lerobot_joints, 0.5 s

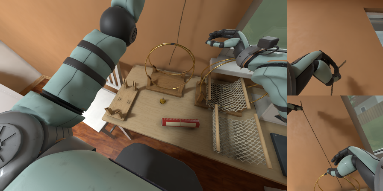R joints 53 42 -27 114 49 -45 113, 560 -32 1160, 20 96 -20, 97 -17 19, 19, tips 13 23 105, 18 55 106, 4 55 105. L joints 104 19 6 51 25 -43 56, 727 92 1511, 77 -61 -16, -49 -42 -76, 0, tips 15 -33 91, 16 -43 92, 5 -38 53. Torso joints 240. Base. Head 24 49. Camera 131 31 1354, 50 27 -82, 40 -91 -5
{"right_j1.pos": 52.9, "right_j2.pos": 42.3, "right_j3.pos": -26.7, "right_j4.pos": 114.4, "right_j5.pos": 48.6, "right_j6.pos": -45.3, "right_j7.pos": 113.3, "right_grip.pos": 24, "right_thumb_x.pos": 12.8, "right_thumb_y.pos": 23.3, "right_thumb_z.pos": 104.7, "right_index_x.pos": 17.5, "right_index_y.pos": 55.4, "right_index_z.pos": 105.5, "right_middle_x.pos": 3.7, "right_middle_y.pos": 54.9, "right_middle_z.pos": 104.8, "left_j1.pos": 104.3, "left_j2.pos": 19.0, "left_j3.pos": 5.8, "left_j4.pos": 50.6, "left_j5.pos": 25.4, "left_j6.pos": -42.7, "left_j7.pos": 56.1, "left_grip.pos": 0, "left_thumb_x.pos": 14.6, "left_thumb_y.pos": -32.7, "left_thumb_z.pos": 91.0, "left_index_x.pos": 15.9, "left_index_y.pos": -42.9, "left_index_z.pos": 92.0, "left_middle_x.pos": 5.5, "left_middle_y.pos": -37.7, "left_middle_z.pos": 53.1, "t1.pos": 240.4, "forward.pos": 0.0, "left.pos": 0.0, "turn_left.pos": 0.0, "pan.pos": 23.9, "tilt.pos": 48.8}

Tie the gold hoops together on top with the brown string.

{"right_j1.pos": 52.9, "right_j2.pos": 42.3, "right_j3.pos": -26.7, "right_j4.pos": 114.4, "right_j5.pos": 48.6, "right_j6.pos": -45.3, "right_j7.pos": 113.3, "right_grip.pos": 24, "right_thumb_x.pos": 13.0, "right_thumb_y.pos": 23.1, "right_thumb_z.pos": 104.8, "right_index_x.pos": 17.5, "right_index_y.pos": 55.6, "right_index_z.pos": 105.6, "right_middle_x.pos": 3.7, "right_middle_y.pos": 55.8, "right_middle_z.pos": 105.0, "left_j1.pos": 97.1, "left_j2.pos": 18.0, "left_j3.pos": 7.1, "left_j4.pos": 65.2, "left_j5.pos": 26.7, "left_j6.pos": -50.6, "left_j7.pos": 58.7, "left_grip.pos": 0, "left_thumb_x.pos": 15.6, "left_thumb_y.pos": -40.3, "left_thumb_z.pos": 86.7, "left_index_x.pos": 17.5, "left_index_y.pos": -35.8, "left_index_z.pos": 87.7, "left_middle_x.pos": 5.4, "left_middle_y.pos": -37.7, "left_middle_z.pos": 53.0, "t1.pos": 240.4, "forward.pos": 0.0, "left.pos": 0.0, "turn_left.pos": 0.0, "pan.pos": 23.9, "tilt.pos": 48.8}
